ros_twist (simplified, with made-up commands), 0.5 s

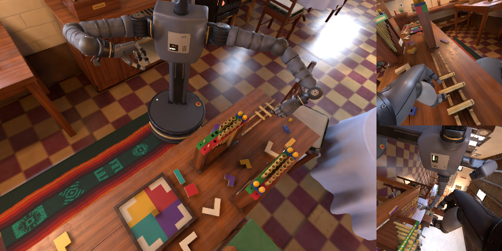R 418 -121 1121, 31 84 -44, -93 35 2, 14, tips 15 27 124, 15 67 125, 6 43 74, -10 40 66, -21 39 60. L 351 597 824, -30 -29 -91, -70 72 0, 15, tips 14 -26 125, 15 -69 125, 6 -43 74, -10 -40 66, -22 -39 60. Base. Camera 1093 72 1730, -53 3 -84, -7 99 8

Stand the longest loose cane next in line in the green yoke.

right_twist: {linear: {x: 0.000, y: 0.000, z: 0.000}, angular: {x: 0.00, y: 0.00, z: 0.00}}
right_gripper: {position: 0.014}
right_thumb: {thumb_x: 0.000, thumb_y: 0.000, thumb_z: 0.000}
right_index: {index_x: 0.000, index_y: 0.000, index_z: 0.000}
right_middle: {middle_x: 0.000, middle_y: 0.000, middle_z: 0.000}
right_ring: {ring_x: 0.000, ring_y: 0.000, ring_z: 0.000}
right_little: {little_x: 0.000, little_y: 0.000, little_z: 0.000}
left_twist: {linear: {x: 0.010, y: -0.001, z: -0.042}, angular: {x: 0.00, y: 0.01, z: 0.00}}
left_gripper: {position: 0.014}
left_thumb: {thumb_x: 0.001, thumb_y: -0.005, thumb_z: 0.000}
left_index: {index_x: 0.000, index_y: 0.003, index_z: 0.000}
left_middle: {middle_x: 0.000, middle_y: 0.000, middle_z: 0.000}
left_ring: {ring_x: 0.000, ring_y: 0.000, ring_z: 0.000}
left_little: {little_x: 0.000, little_y: 0.000, little_z: 0.000}
cmd_vel: {linear: {x: 0.000, y: 0.000}, angular: {z: 0.000}}
